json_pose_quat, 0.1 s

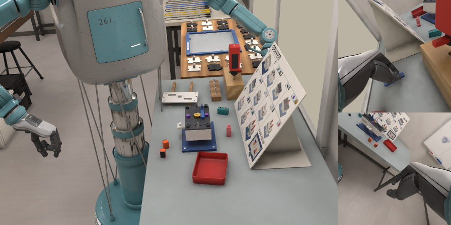R 413 -342 952, 0 0 -100, 58 82 0, 10, tips 15 29 125, 15 64 125, 7 44 74. L 228 555 828, -4 -24 -97, -98 18 0, 0, tips 15 -39 125, 16 -57 126, 6 -44 71. Base. Camera 1409 -335 1599, -80 31 -51, 40 91 -9
{"right": {"position": [0.413, -0.342, 0.952], "rotation": [0.001, 0.302, 0.953, 0.001], "gripper": 0.010, "thumb": [0.015, 0.029, 0.125], "index": [0.015, 0.064, 0.125], "middle": [0.007, 0.044, 0.074]}, "left": {"position": [0.228, 0.555, 0.828], "rotation": [0.093, 0.637, -0.761, 0.079], "gripper": 0.000, "thumb": [0.015, -0.039, 0.125], "index": [0.016, -0.057, 0.126], "middle": [0.006, -0.044, 0.071]}, "base": [0.000, 0.000, 0.000]}

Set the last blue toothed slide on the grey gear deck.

{"right": {"thumb": [0.016, 0.030, 0.125], "index": [0.016, 0.064, 0.125]}, "left": {"thumb": [0.015, -0.047, 0.123], "index": [0.017, -0.050, 0.123], "middle": [0.006, -0.044, 0.068]}}
